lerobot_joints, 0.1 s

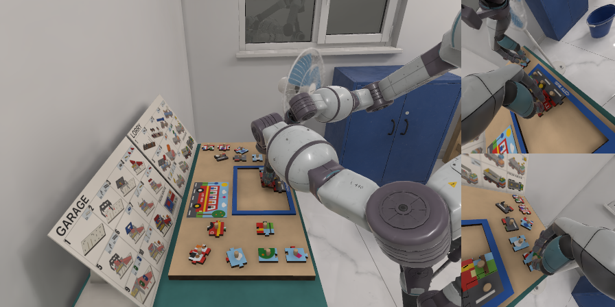R joints 38 44 -39 112 10 -96 82, 642 -319 864, 2 -3 -100, 71 -70 3, 16, tips 21 40 153, 34 77 154, 9 76 154. L joints 69 22 -72 88 71 -65 -40, 655 -96 863, 12 12 -99, 8 99 13, 0, tips 21 -47 153, 34 -69 155, 8 -65 154. Torso joints 538. Base. Camera 648 749 1451, 14 -86 -50, -99 -15 -3
{"right_j1.pos": 37.8, "right_j2.pos": 44.0, "right_j3.pos": -39.0, "right_j4.pos": 111.5, "right_j5.pos": 10.2, "right_j6.pos": -96.3, "right_j7.pos": 82.4, "right_grip.pos": 14, "right_thumb_x.pos": 21.2, "right_thumb_y.pos": 39.8, "right_thumb_z.pos": 153.0, "right_index_x.pos": 33.7, "right_index_y.pos": 76.6, "right_index_z.pos": 154.4, "right_middle_x.pos": 9.1, "right_middle_y.pos": 76.0, "right_middle_z.pos": 154.4, "left_j1.pos": 69.2, "left_j2.pos": 21.7, "left_j3.pos": -71.5, "left_j4.pos": 87.8, "left_j5.pos": 71.2, "left_j6.pos": -65.3, "left_j7.pos": -39.8, "left_grip.pos": 0, "left_thumb_x.pos": 21.3, "left_thumb_y.pos": -47.0, "left_thumb_z.pos": 152.8, "left_index_x.pos": 33.8, "left_index_y.pos": -69.0, "left_index_z.pos": 154.6, "left_middle_x.pos": 8.4, "left_middle_y.pos": -65.0, "left_middle_z.pos": 154.5, "t1.pos": 537.7, "forward.pos": 0.0, "left.pos": 0.0, "turn_left.pos": 0.0}

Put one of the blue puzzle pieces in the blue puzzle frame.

{"right_j1.pos": 37.2, "right_j2.pos": 43.7, "right_j3.pos": -39.2, "right_j4.pos": 110.7, "right_j5.pos": 9.5, "right_j6.pos": -95.3, "right_j7.pos": 82.7, "right_grip.pos": 7, "right_thumb_x.pos": 21.2, "right_thumb_y.pos": 43.2, "right_thumb_z.pos": 153.0, "right_index_x.pos": 33.7, "right_index_y.pos": 71.9, "right_index_z.pos": 154.4, "right_middle_x.pos": 9.1, "right_middle_y.pos": 70.9, "right_middle_z.pos": 154.4, "left_j1.pos": 69.0, "left_j2.pos": 21.5, "left_j3.pos": -71.6, "left_j4.pos": 87.7, "left_j5.pos": 70.9, "left_j6.pos": -65.2, "left_j7.pos": -39.8, "left_grip.pos": 0, "left_thumb_x.pos": 21.6, "left_thumb_y.pos": -50.2, "left_thumb_z.pos": 151.9, "left_index_x.pos": 33.2, "left_index_y.pos": -66.4, "left_index_z.pos": 153.7, "left_middle_x.pos": 8.4, "left_middle_y.pos": -63.9, "left_middle_z.pos": 154.0, "t1.pos": 537.7, "forward.pos": 0.0, "left.pos": 0.1, "turn_left.pos": 0.0}
